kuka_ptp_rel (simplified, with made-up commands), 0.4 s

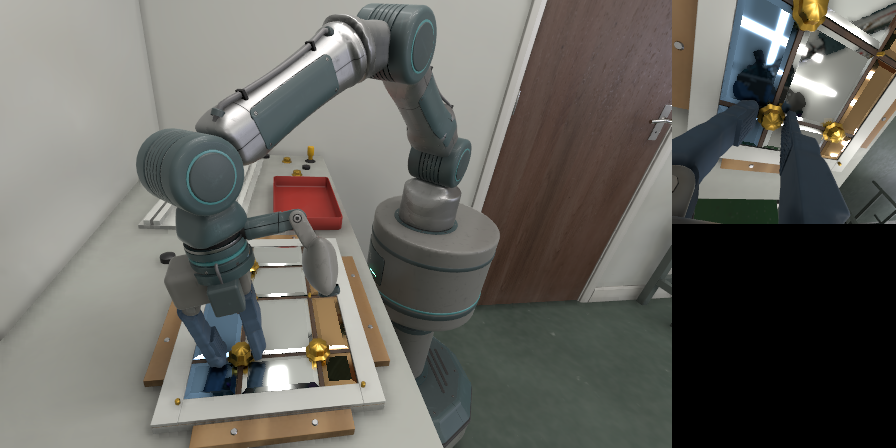R joints -44 47 68 8 74 -53, 473 472 37, -19 -1 -98, -98 -8 19, 33. Torso joints 44. Base. Camera 440 808 405, -17 -86 -48, -99 15 8

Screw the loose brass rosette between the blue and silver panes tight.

PTP_REL {A1 -2.41, A2 0.85, A3 -1.61, A4 -9.18, A5 2.18, A6 -43.19}
